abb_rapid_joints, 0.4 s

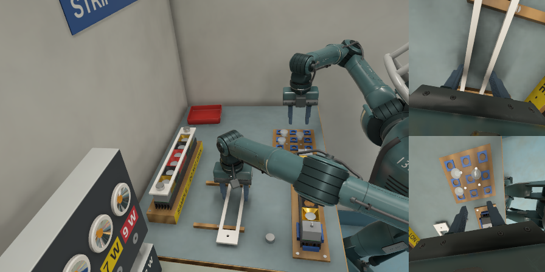R joints 146 69 -119 124 -61 101 146, 319 -290 131, 0 -1 -100, -100 5 0, 44. L joints 115 -4 -125 60 -49 74 137, 532 -28 19, 0 -1 -100, 100 -7 0, 57. Torso joints 220. Base. Camera 440 645 715, 19 -81 -56, -98 -15 -12
T_ROB_R: MoveAbsJ [146.3,68.6,-118.6,124.2,-61.0,100.7,146.2], vmax, fine, tool0;
T_ROB_R: g_MoveTo 44.2;
T_ROB_L: MoveAbsJ [114.7,-3.9,-124.7,60.4,-48.9,73.9,136.7], vmax, fine, tool0;
T_ROB_L: g_MoveTo 57.1;
Set_torso [220.3];
Set_base [0.0,0.0,0.0];

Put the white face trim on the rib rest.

T_ROB_L: MoveAbsJ [114.6,-3.9,-124.8,60.5,-48.9,73.8,136.8], vmax, fine, tool0;
T_ROB_L: g_MoveTo 76.1;
Set_base [0.0,-0.1,0.0];
